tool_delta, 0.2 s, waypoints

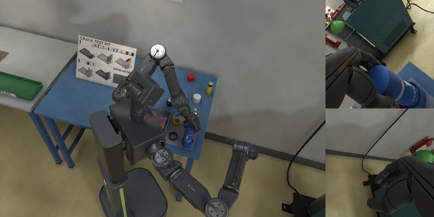R 483 1143 637, 0 100 0, 87 -1 50, 27, tips 13 20 104, 17 59 105, 3 59 105, -10 59 102, -23 61 92. L 226 1193 828, 0 100 0, -90 0 43, 50, tips 11 -7 104, 18 -70 105, 2 -70 105, -11 -62 102, -23 -64 92. Base. Camera 1356, 5 78 63, 100 -6 0

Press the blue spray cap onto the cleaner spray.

R500500500500500500501t500500500i500500500m500500500r500500500l500500500 L500500500500500500512t500508500i500493500m501493500r501489501l500490500 B500500500
